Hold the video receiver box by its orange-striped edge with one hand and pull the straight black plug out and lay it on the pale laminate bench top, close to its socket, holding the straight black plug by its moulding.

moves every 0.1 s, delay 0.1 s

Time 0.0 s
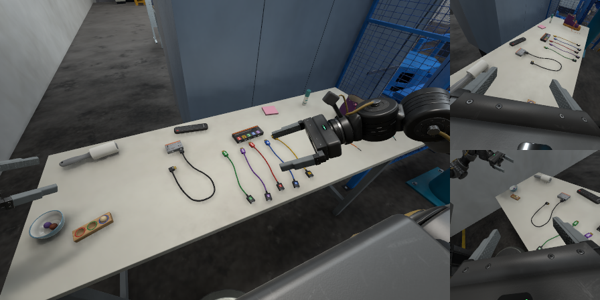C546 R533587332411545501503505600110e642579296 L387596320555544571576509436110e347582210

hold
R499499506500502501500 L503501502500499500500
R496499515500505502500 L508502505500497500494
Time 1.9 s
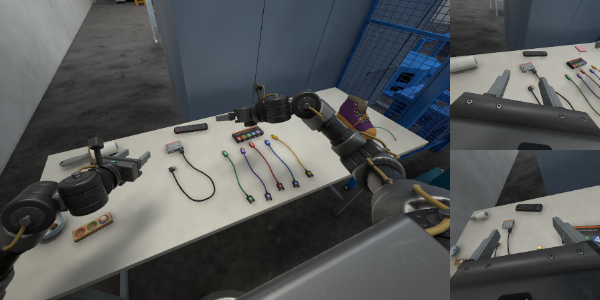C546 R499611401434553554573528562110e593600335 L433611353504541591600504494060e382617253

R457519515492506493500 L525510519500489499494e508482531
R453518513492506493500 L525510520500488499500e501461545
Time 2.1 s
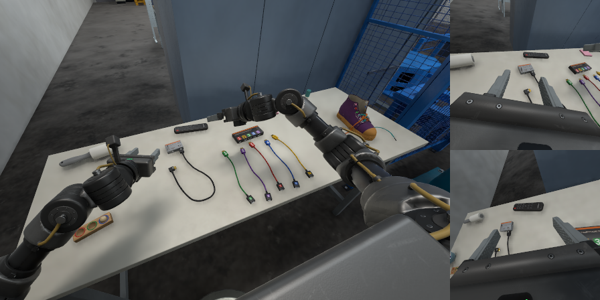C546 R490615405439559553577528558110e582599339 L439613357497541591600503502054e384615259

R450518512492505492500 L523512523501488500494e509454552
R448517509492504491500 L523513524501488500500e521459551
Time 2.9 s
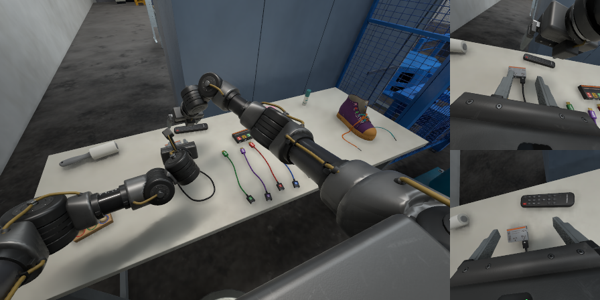C546 R449628409466583544588512546110e525578344 L456624378467540585593501536045e411598289

R470506493498502488500e436466476 L503512520500492499500
R481505493499501491500e455479478 L500508514500495499500
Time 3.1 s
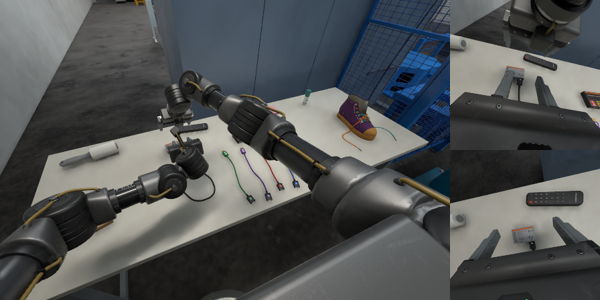C546 R442629408474587543589505544110e511570339 L457627383462540583591500542045e418598291

R490504493499500494500e474489485 L499505508500497499500
R496503496 L499503504
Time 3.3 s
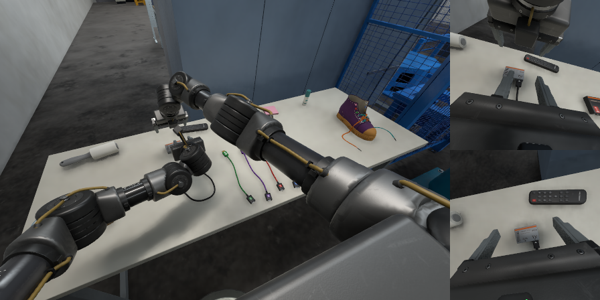C546 R440630406478588542590501545110e505568336 L457628385460541582590500544045e420599291

L500502501
hold
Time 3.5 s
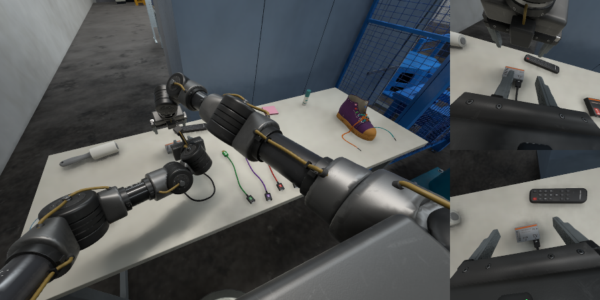C546 R440630406479588542590500544110e505568336 L457628385460541582590500544045e420599291

hold
hold
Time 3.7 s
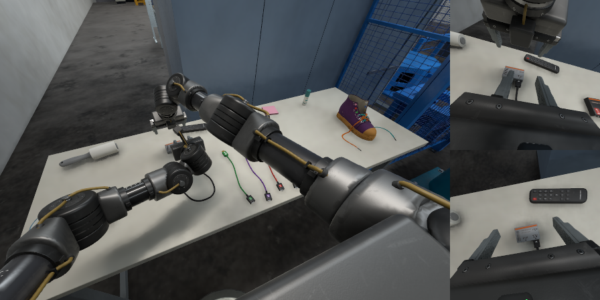C546 R440630406479588542590500544110e504568336 L456628385460541582590500544045e420599291

hold
R500501500 L500501500
R500506500e499505499 L500507500e500507500
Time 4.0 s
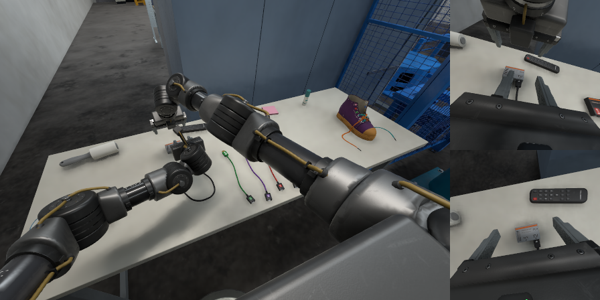C546 R439630406479588542590500544110e505568336 L456628385460541582590500544045e420599291

R500515500e499514499 L500515500e500516500
R500522500e499522500 L500522500e501523500
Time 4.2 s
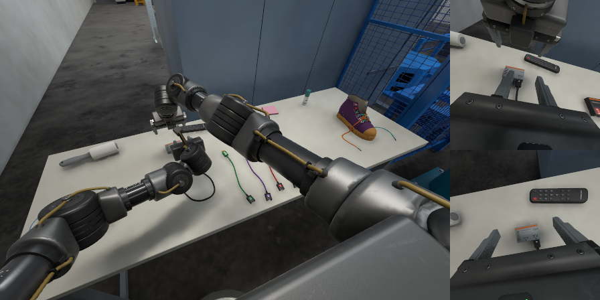C546 R439630406479588542590500545110e504569336 L456629385460541582590500544045e420601291

R500524501e500524500 L500524500e501524500
R500522500e500523500 L500523500e500522500
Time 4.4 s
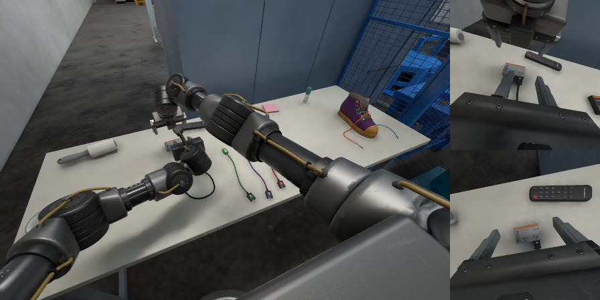C546 R439631406479588542590500545110e504569336 L456629385460541582590500544045e421601291

R501517500e500518500 L500517500e499518501
Re500509500 L500507500e499509501
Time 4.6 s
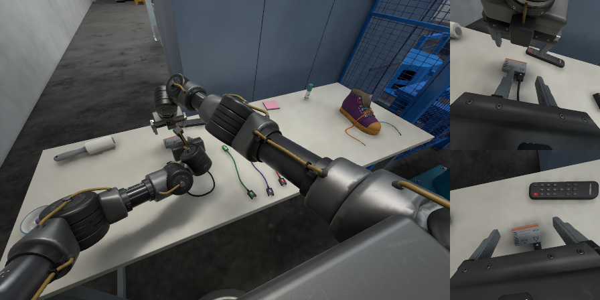C546 R439631406479588542590500544110e504568335 L456629385460541582590500544045e420600291

R500501500 Le500502500
hold
